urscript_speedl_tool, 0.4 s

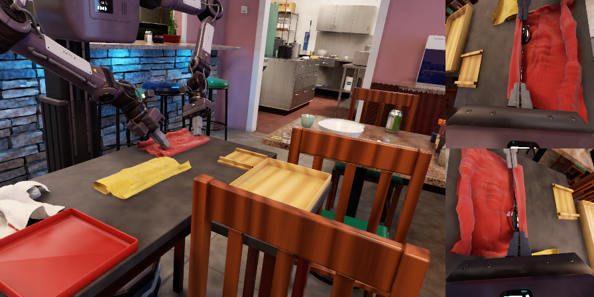R -160 344 987, 60 77 22, 76 -46 -45, 2. L -68 347 1152, 9 77 -63, -76 46 46, 2. Base. Camera 379, 3 33 94, 100 -8 0

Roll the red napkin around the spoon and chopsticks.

speedl(in_tool([0.000, -0.003, 0.000, -0.02, 0.00, -0.01]), a=5) # right
rq_move(248) # right
speedl(in_tool([-0.001, 0.004, 0.000, 0.01, 0.00, 0.01]), a=5) # left
rq_move(249) # left
set_base([0.000, 0.000, 0.000])
